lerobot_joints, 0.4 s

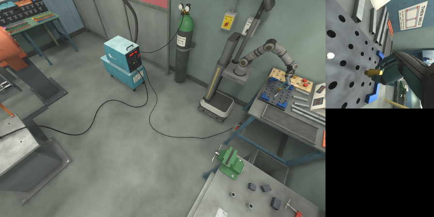R joints 14 19 21 105 -62 60 62, 486 -101 277, -31 -42 -85, 84 -55 -3, 17, tips 12 24 105, 17 53 105, 3 55 105. Torso joints 492. Base. Camera 150 -1578 1325, -36 43 -83, 78 62 -2
{"j1.pos": 14.4, "j2.pos": 19.1, "j3.pos": 20.7, "j4.pos": 105.5, "j5.pos": -61.7, "j6.pos": 59.8, "j7.pos": 61.5, "grip.pos": 21, "thumb_x.pos": 12.3, "thumb_y.pos": 24.2, "thumb_z.pos": 104.5, "index_x.pos": 17.4, "index_y.pos": 52.5, "index_z.pos": 105.3, "middle_x.pos": 2.9, "middle_y.pos": 55.0, "middle_z.pos": 105.4, "t1.pos": 492.1, "forward.pos": 0.0, "left.pos": 0.0, "turn_left.pos": 0.0}

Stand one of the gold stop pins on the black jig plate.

{"j1.pos": 6.1, "j2.pos": 31.1, "j3.pos": 18.6, "j4.pos": 98.9, "j5.pos": -70.9, "j6.pos": 73.5, "j7.pos": 66.8, "grip.pos": 3, "thumb_x.pos": 14.0, "thumb_y.pos": 40.4, "thumb_z.pos": 99.5, "index_x.pos": 16.8, "index_y.pos": 41.4, "index_z.pos": 101.6, "middle_x.pos": 3.3, "middle_y.pos": 49.0, "middle_z.pos": 103.3, "t1.pos": 492.2, "forward.pos": 0.0, "left.pos": 0.2, "turn_left.pos": 0.0}
